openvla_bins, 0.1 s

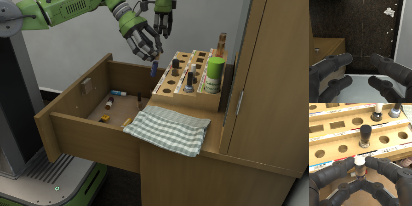R -2 -155 776, 60 80 5, -53 45 -72, 9, tips 18 -13 146, 18 12 146, -18 5 145, -18 -5 145. L 37 -297 1038, -1 82 57, 30 -54 78, 23, tips 19 20 146, 18 -19 146, -18 -19 147, -18 20 147. Base. Camera 564, 1 -82 -57

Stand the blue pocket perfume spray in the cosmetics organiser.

143 117 124 129 127 129 0 128 128 128 128 128 128 128 128 128 128 128 128 128 128 128 128 128 128 47 128 128 128 128 128 128 128 128 128 128 128 128 128 128 128
